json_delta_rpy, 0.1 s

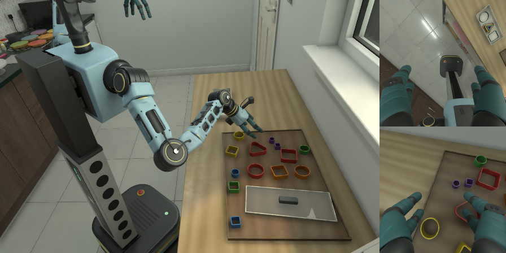R 439 -483 85, 53 -35 -77, -56 -83 -1, 76, tips 19 -46 131, 19 46 131, -19 46 131, -19 -46 131. L 437 167 477, 0 0 -100, 0 -100 0, 112, tips 19 66 131, 19 -66 131, -19 -66 131, -19 66 131. Base. Camera -335 -932 775, 54 59 -60, 68 -73 -10

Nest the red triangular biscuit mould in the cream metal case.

{"right": {"position": {"x": -5.8, "y": -9.7, "z": -3.1}, "rotation": {"roll": 0.0, "pitch": 0.0, "yaw": -0.3}, "grip": 0.69}}
